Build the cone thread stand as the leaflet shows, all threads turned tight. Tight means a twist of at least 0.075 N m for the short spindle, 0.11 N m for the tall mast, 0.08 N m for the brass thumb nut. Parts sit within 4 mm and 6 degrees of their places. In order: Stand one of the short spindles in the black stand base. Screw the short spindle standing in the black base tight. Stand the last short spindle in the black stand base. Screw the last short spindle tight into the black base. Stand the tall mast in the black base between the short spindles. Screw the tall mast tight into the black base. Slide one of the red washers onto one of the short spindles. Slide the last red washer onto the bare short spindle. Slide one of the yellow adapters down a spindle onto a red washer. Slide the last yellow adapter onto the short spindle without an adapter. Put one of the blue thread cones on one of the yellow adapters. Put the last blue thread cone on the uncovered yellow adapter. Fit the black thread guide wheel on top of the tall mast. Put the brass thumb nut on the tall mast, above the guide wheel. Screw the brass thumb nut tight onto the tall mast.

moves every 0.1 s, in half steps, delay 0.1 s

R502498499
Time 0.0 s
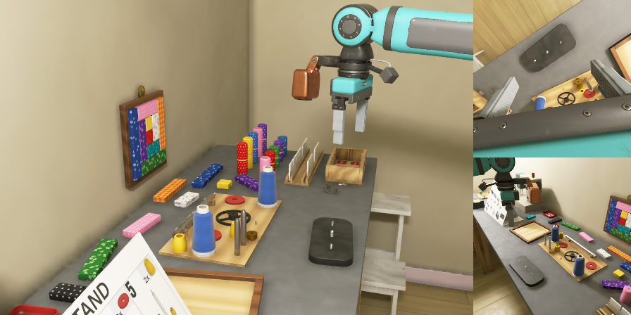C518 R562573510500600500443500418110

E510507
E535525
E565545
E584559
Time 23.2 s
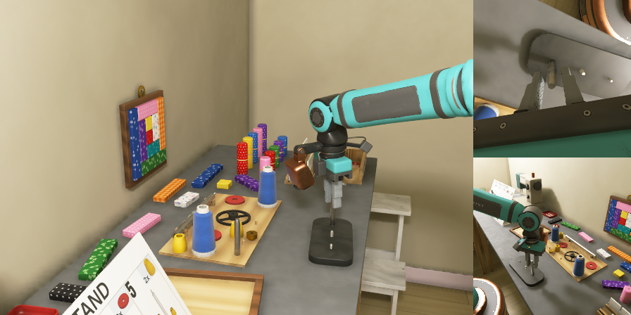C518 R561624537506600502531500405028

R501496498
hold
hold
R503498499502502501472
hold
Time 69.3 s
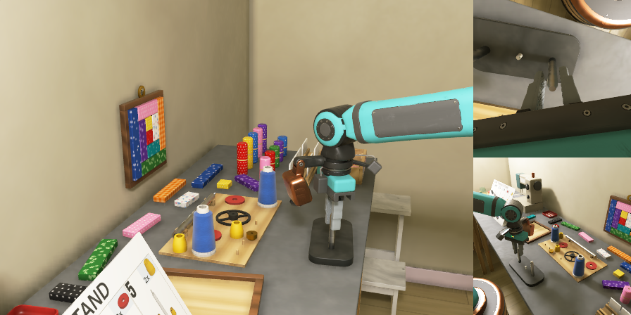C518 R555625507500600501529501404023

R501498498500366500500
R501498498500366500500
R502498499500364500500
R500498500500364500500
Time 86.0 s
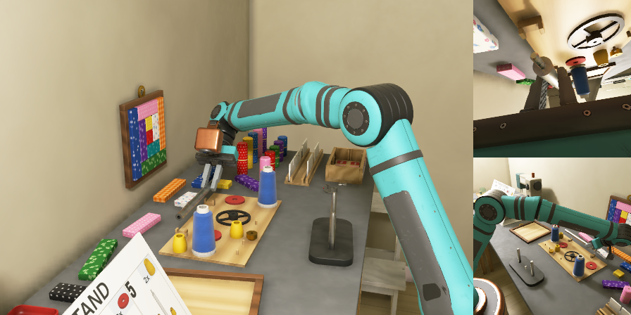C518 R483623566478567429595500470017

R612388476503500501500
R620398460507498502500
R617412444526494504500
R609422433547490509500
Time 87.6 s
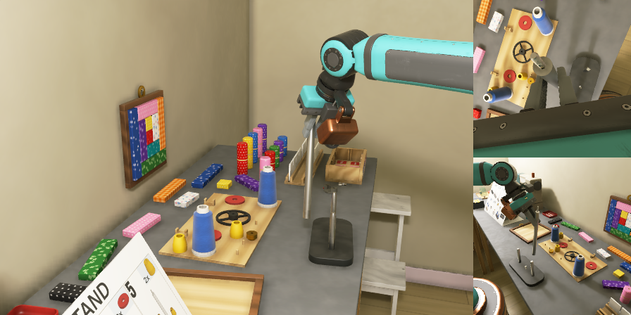C518 R544578532479585548596509526017

R568496454522496496500
R538520472
R514526490503500499500
hold
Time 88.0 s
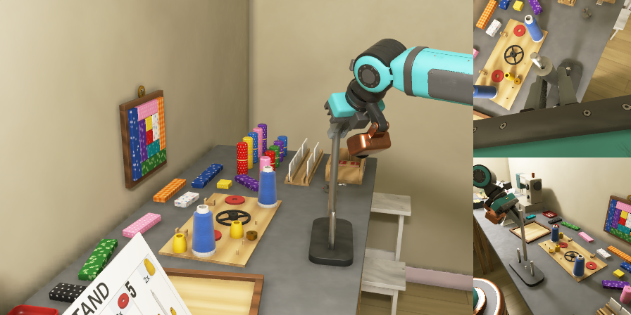C518 R558577523479575563595500531017

hold
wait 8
R502498501
R502500501
hold
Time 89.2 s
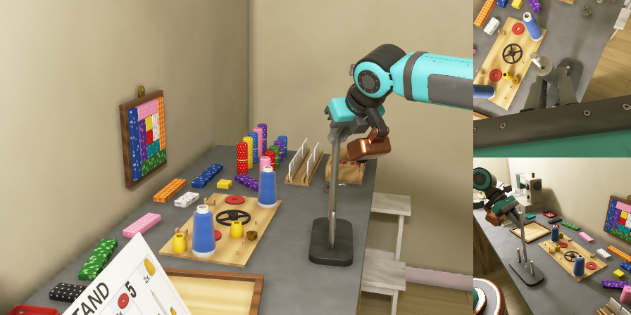C518 R558578523479575563595500531017

hold
hold
R503512499
R504526499503500499500
R504532499
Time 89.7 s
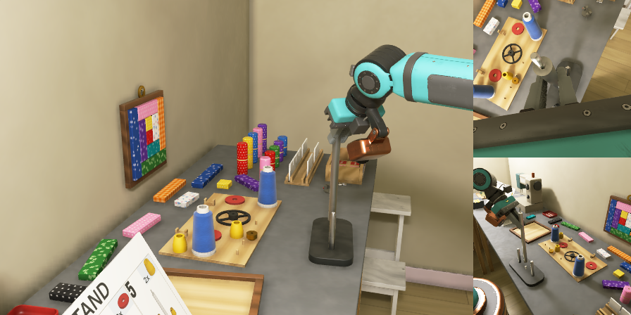C518 R558579523479575563595500531017

R504528499
R503516499
hold
hold
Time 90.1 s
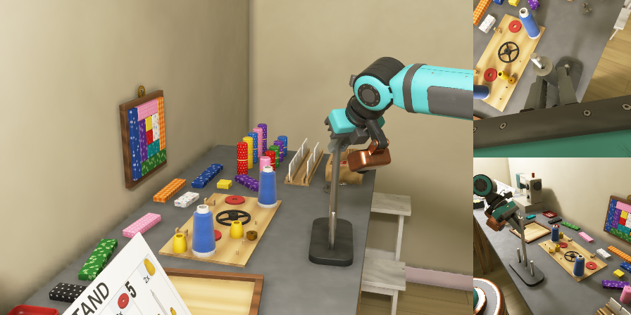C518 R558584523480574564595499531017

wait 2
R501498498
R501500496
R501504496
R501506496
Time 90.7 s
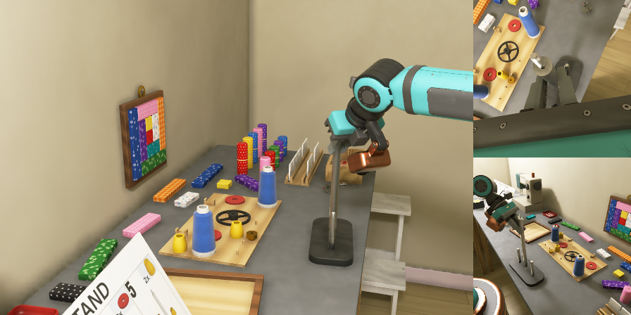C518 R558585523480574564595499531017

R501508498
R500508500
R502510501
R502510501
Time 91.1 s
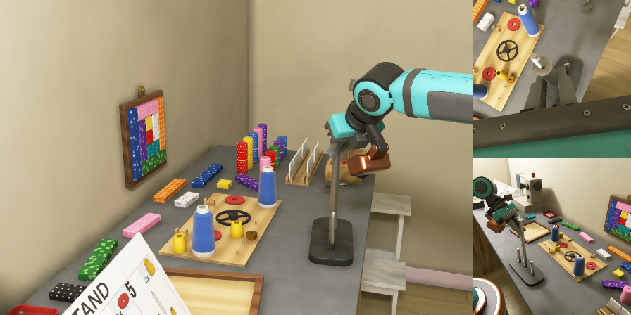C518 R558587522480574564595499531017

R503510499
R501508498
hold
R501496498
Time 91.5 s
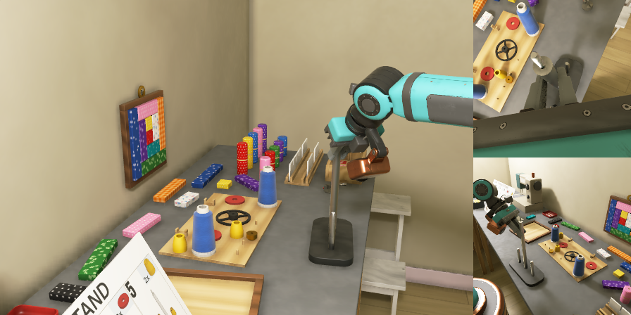C518 R558588523480574564595500531017

hold
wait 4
R501498496500500500515
hold
hold
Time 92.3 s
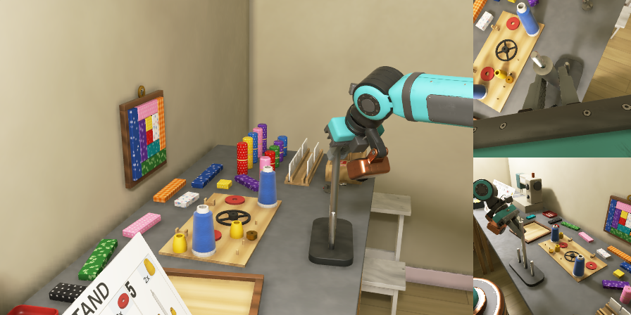C518 R558588523480574564595500531031

hold
R500498500498500499500
R500494500490500497500
R500488500479502493500
R501482498464502488500
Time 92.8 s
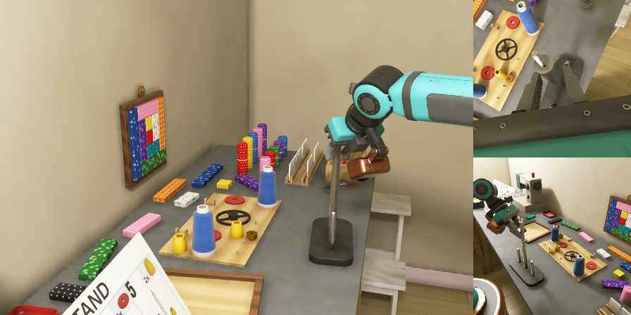C518 R558588522480575563595500531032

R501476496449500484500
R502474494437500480500
R502474494433500479500
R501478496437500480500
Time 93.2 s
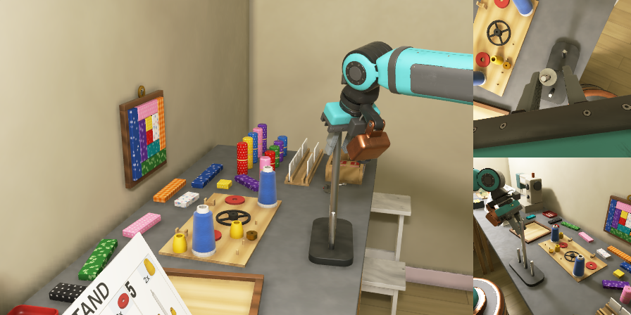C518 R558584522487590541595500530032

R501482498445500482500
R501488498456500486500
R503492499468500490500
hold
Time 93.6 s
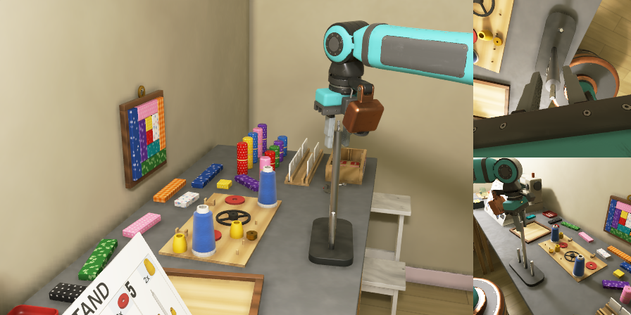C518 R558581521498600508595500531032

hold
hold
hold
hold
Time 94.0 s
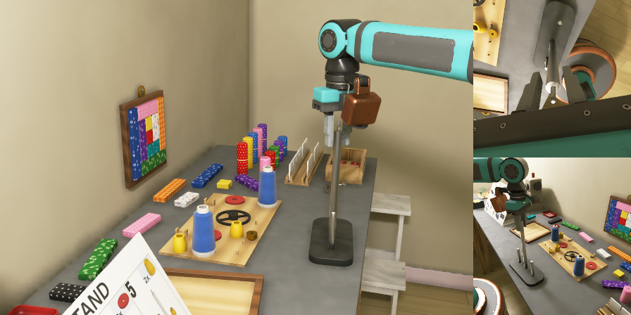C518 R558581521500600500595500531032

R503498499498500499468
R502500501
R502500501498504499500
R500500500500516500500
R500500500500552500500
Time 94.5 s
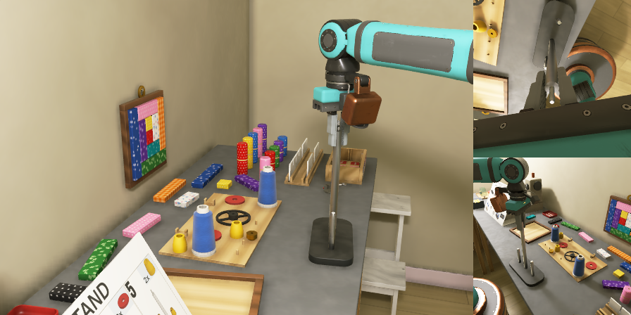C518 R559581521500600500595500530017

R500500500500592500500
R500500500500620500500
R500500500500632500500
R500500500500634500500
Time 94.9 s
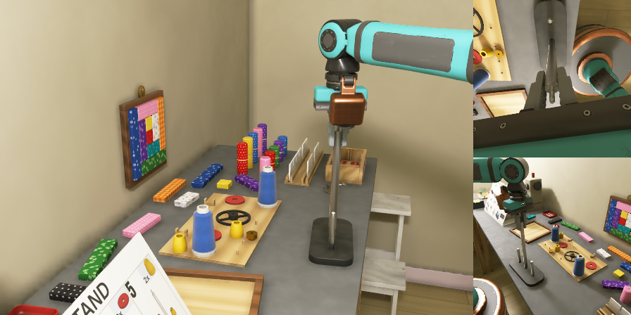C518 R559581521500600499599500486017

R502500499500636500500
R502500499500636500500
R501500499501636499500
R501500498501634498500
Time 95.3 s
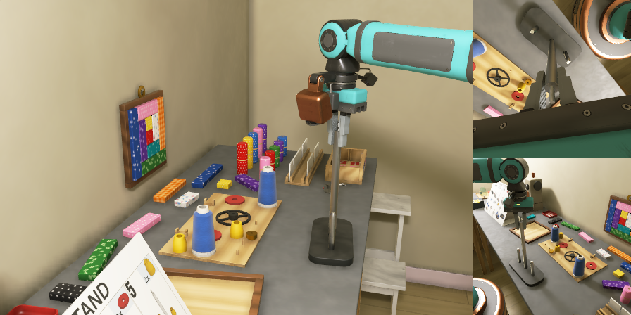C518 R558581521500600499558500419017

R503500499501634498500
R502500498500634498500
R502500498500634498500
R502500498500632498500
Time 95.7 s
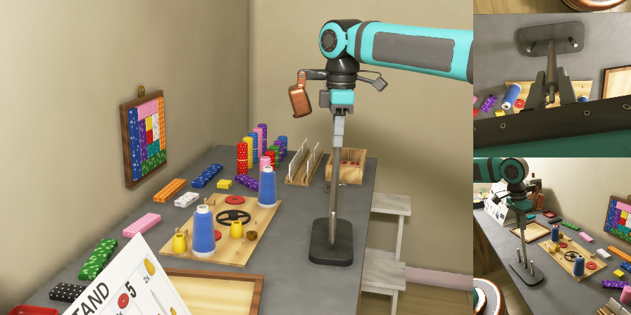C518 R558581522500600500481500402017

R501500497499632498500
R502500499499634498500
R501500499499634499500
R501500498498634499500
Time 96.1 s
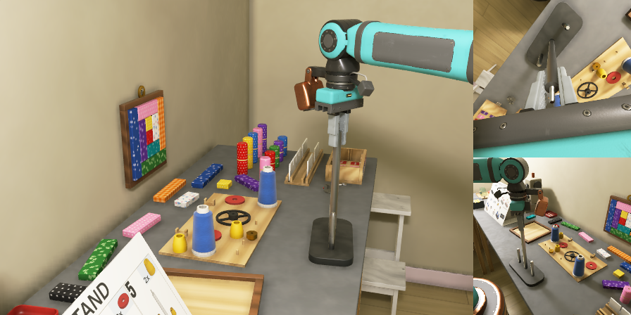C518 R558581522500600500416500445017

R501500496498634499500
R501500496498634500500
R500500498500634500500
R500500498500634498500
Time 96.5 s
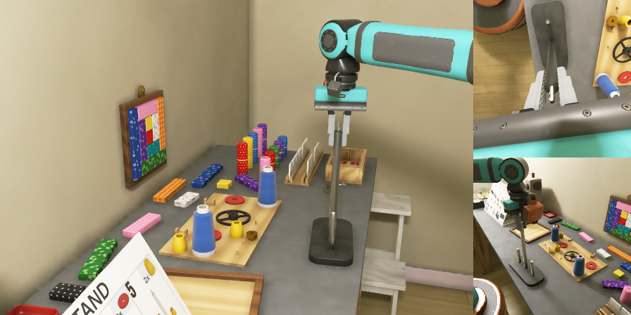C518 R559581522500600500403500523017

R501500497499634498500
R500500497499634498500
R500500497499634499500
R499500497498634499500
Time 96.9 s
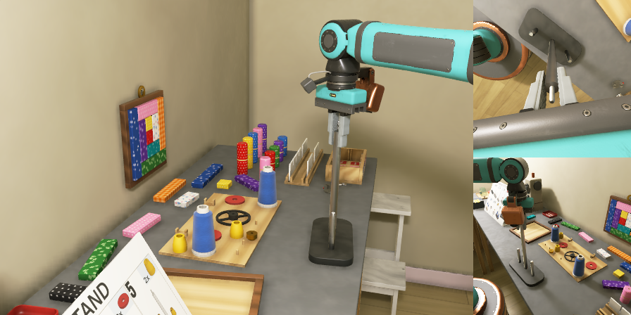C518 R559581522500600500450500586017

R501500498498634499500
R500500498498634500500
R500500498500634500500
R499500498499612498500
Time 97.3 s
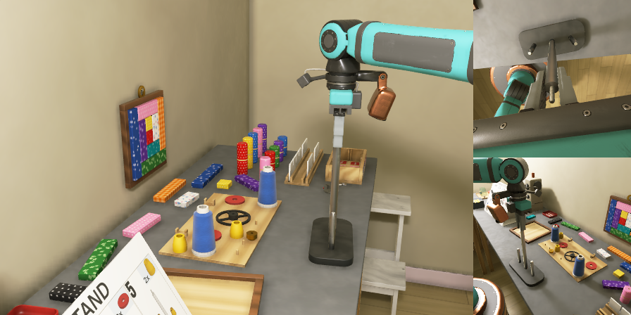C518 R559581522500600500518500598017

R499500498499570498500
hold
hold
hold
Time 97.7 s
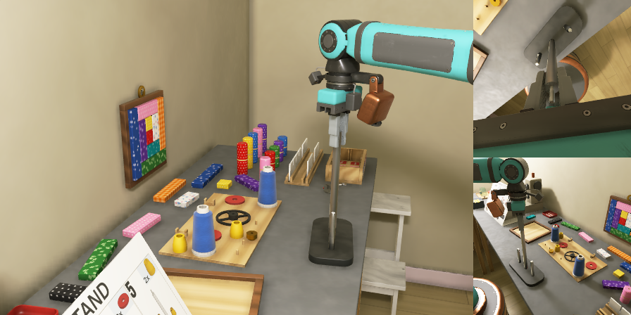C518 R559581521500600500571500571017

R501500499500500500500
hold
hold
R501498499
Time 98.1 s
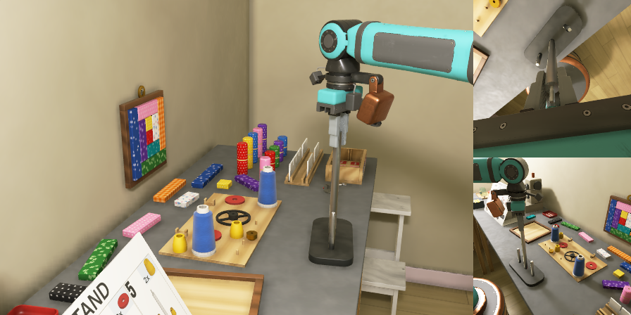C518 R559581521500600500572500570017

hold
hold
hold
R501498499500500500500
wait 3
R501498499500496500510
R500500500500484500500
R500500500500446500500
R499500499500406500500
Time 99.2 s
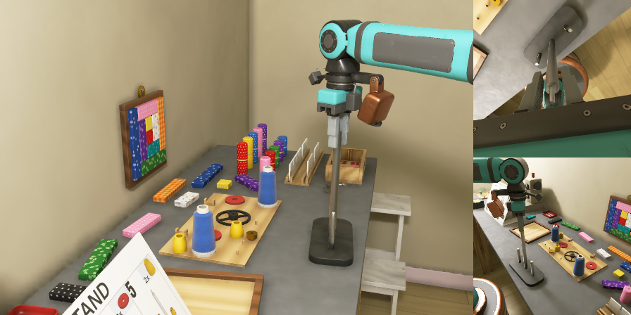C518 R559582522500600500568500574027

R500498497498378501500
R501498497500368500500
R502498499500366500500
R502498498500366500500
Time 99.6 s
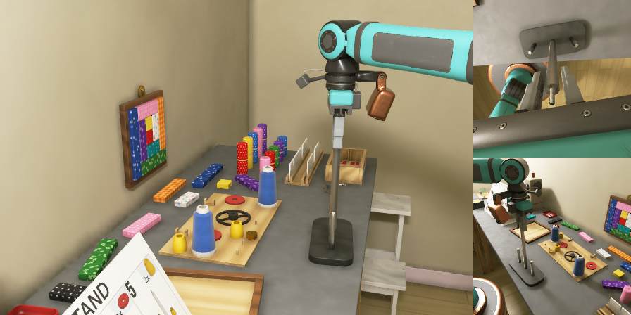C518 R558582522500600499503501600027

R502498498500366500500
R502498499500366500500
R501498498499364502500
R501498498500364503500
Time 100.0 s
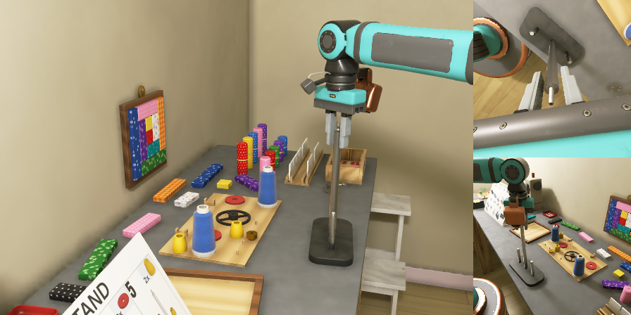C518 R558582522501600499430501571027

R502498499501366502500
R502498499501366502500
R501498498500366500500
R502498498500364500500
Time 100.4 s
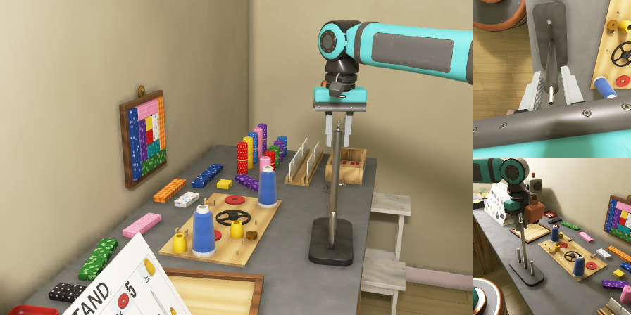C518 R558582522500600499400500498027

R502498498500364502500
R503498499499366502500
R501498498499366502500
R501498499500366500500
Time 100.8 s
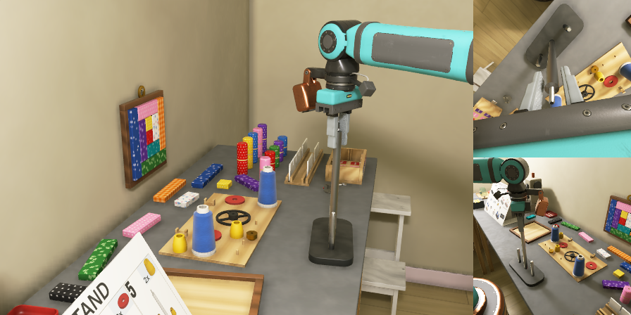C518 R558582522500600499433500426027

R502498499500364500500
R502498499501364502500
R502498498498366502500
R502498498498366502500
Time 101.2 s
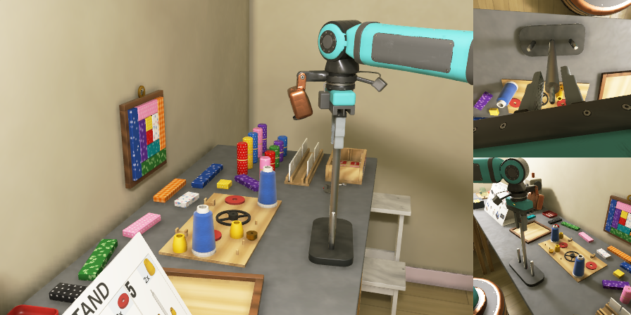C518 R558582522500600500509500400027

R500498498500366500500
R501498498500364500500
R501498498500364500500
R501498499500364500500
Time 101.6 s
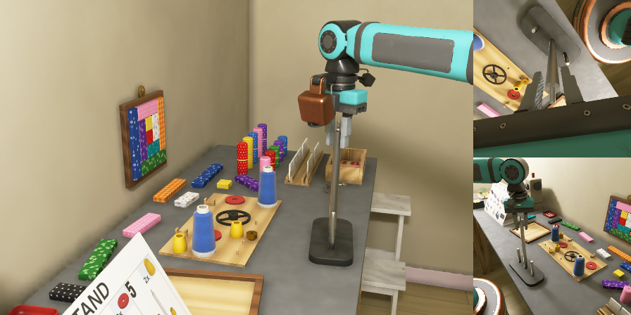C518 R558582521500600500578500438027

R502498499500366500500
R502498499500366500500
R502498498500386500500
R502498498500428500500
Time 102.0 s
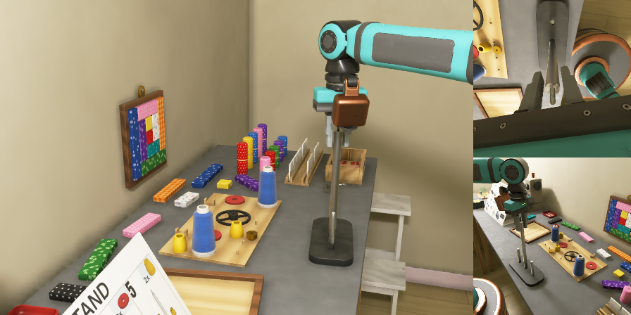C518 R558582522500600500599500514027

hold
hold
hold
hold
R501498498500504500473
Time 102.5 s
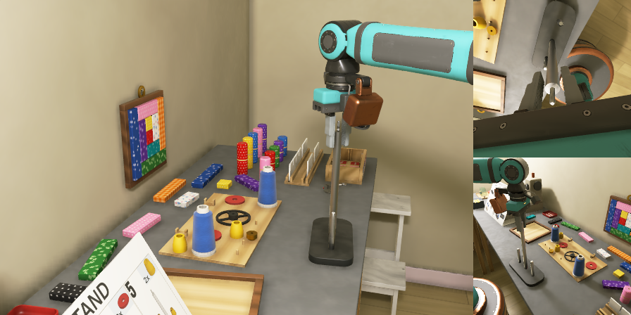C518 R559582522500600500594500535027

R501498498500514500500
R501498498500552500500
R501498498500592500500
R501498498500622500500
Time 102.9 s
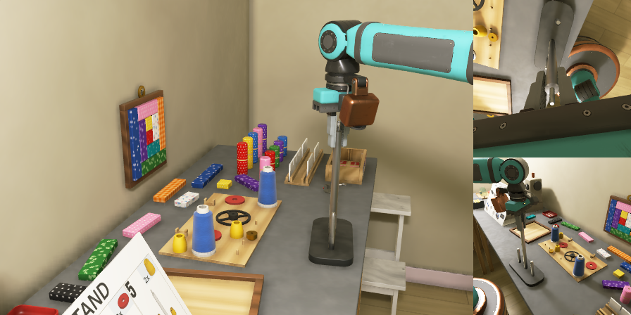C518 R559582522500600500598500518017

R500498498500632500500
R502498498500634500500
R501498497500634500500
R502498499499636498500
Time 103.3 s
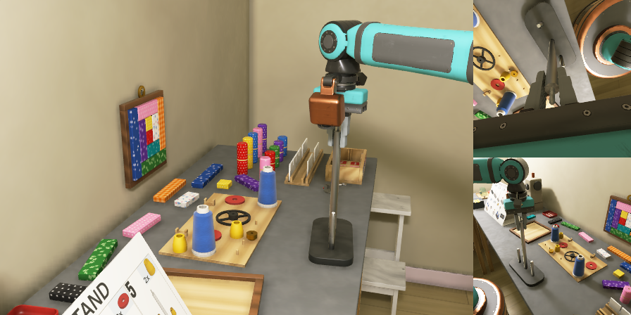C518 R559582522500600500582500443017

R502498499499636498500
R501498498498636499500
R501498498500634500500
R500498498500634498500
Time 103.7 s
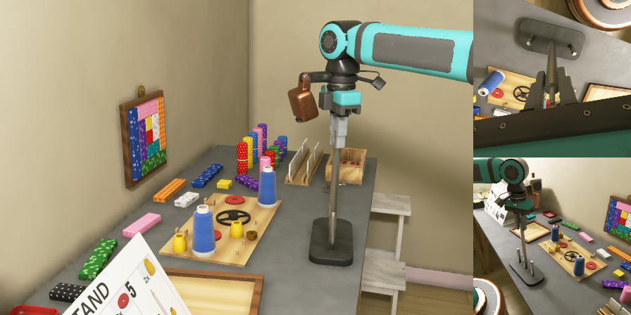C518 R559582522500600500525500403017

R500498498500634498500
R502498498500636498500
R501498497499636498500
R501498497499636498500
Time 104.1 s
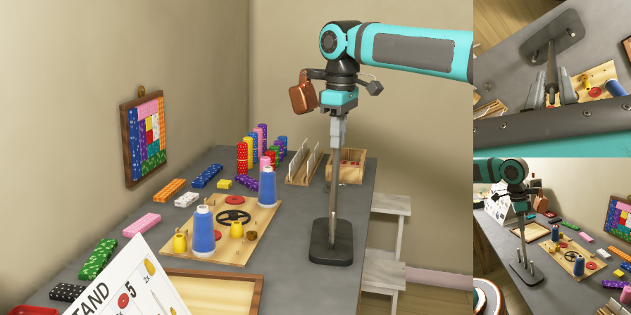C518 R559582522500600500438500421017

R501498499499634499500
R501498498498634499500
R501498498498634499500
R500498498498636500500
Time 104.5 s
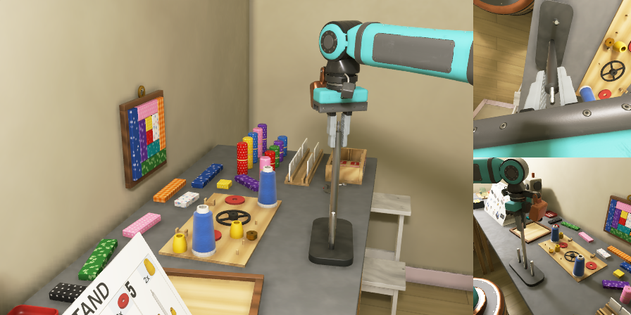C518 R559582522500600500400500491017

R500498498500636498500
R500498498500636498500
R501498497499634498500
R502498499499634498500
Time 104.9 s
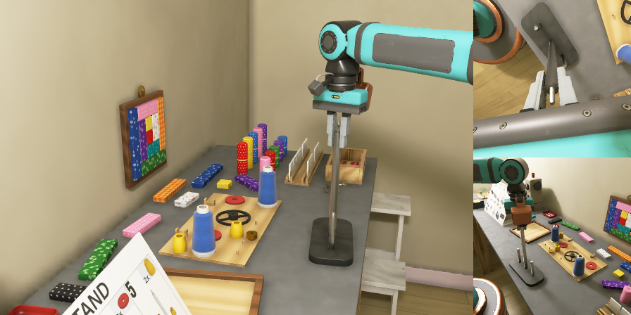C518 R559582522500600500419500558017

R501498499499634499500
R501498498498636499500
R501498498498636499500
R500498498500636500500
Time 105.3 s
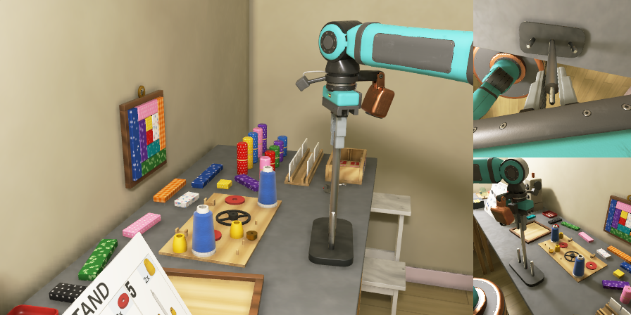C518 R559582522500600500497500600017

R500498498500634500500
R501498498500614500500
R502498499500572500500
hold
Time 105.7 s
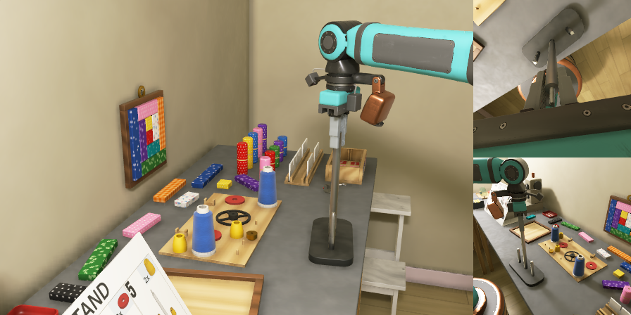C518 R559582522500600500566500575017

hold
hold
hold
R501498499500496500510
R500498497500486500500
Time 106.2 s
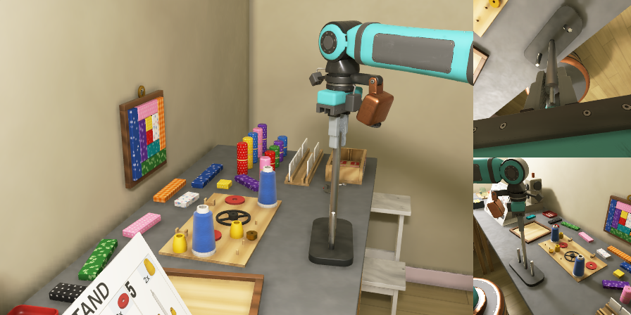C518 R559582522500600500571500570017

R500498497500448500500
R501498499500408500500
R502498499500378500500
R502498499500368500500
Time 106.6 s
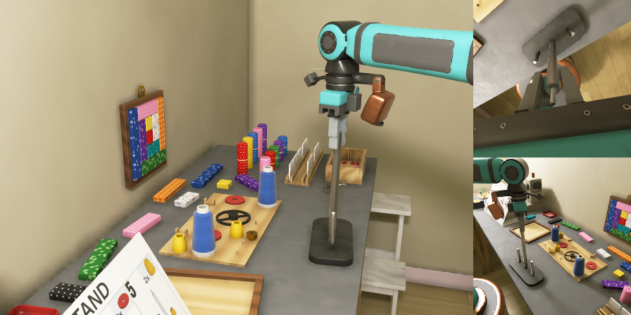C518 R558582521500600500551500586027

R501498497500366500500
R502498498500366500500
R502498498500366500500
R502498499500364500500
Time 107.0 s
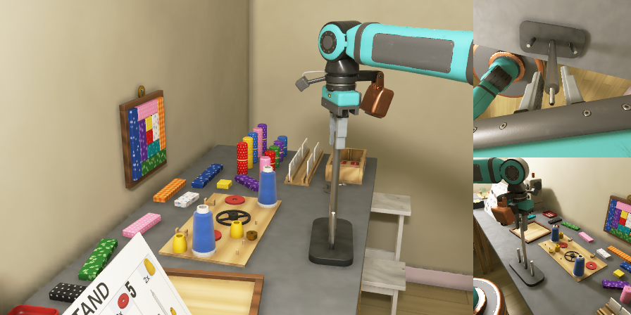C518 R558582522500600500474500596027

R501498498499364502500
R501498498499364502500
R502498499501366502500
R502498499501366502500
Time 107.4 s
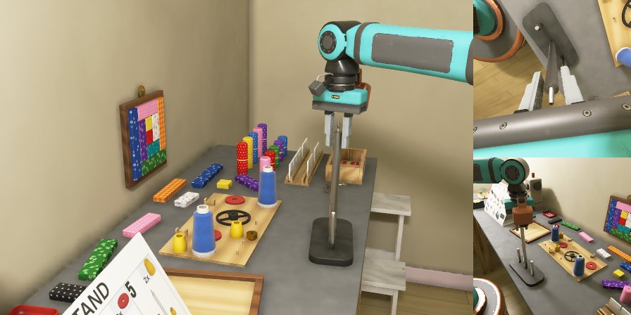C518 R558582522500600499412501547027

R501498498501366502500
R502498498500366500500
R502498498500364500500
R501498498499364502500
